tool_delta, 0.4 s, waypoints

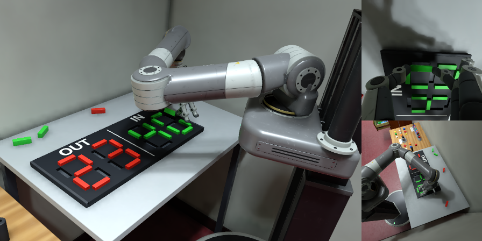R 27 578 1158, 3 100 -1, 81 -3 -59, 50, tips 0 -39 176, 30 102 174, 0 35 178, -30 101 174. Camera 1439, 5 48 88, 99 -11 0

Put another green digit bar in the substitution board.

R500500493500499501485t500511498i500503498m500484496r500503498
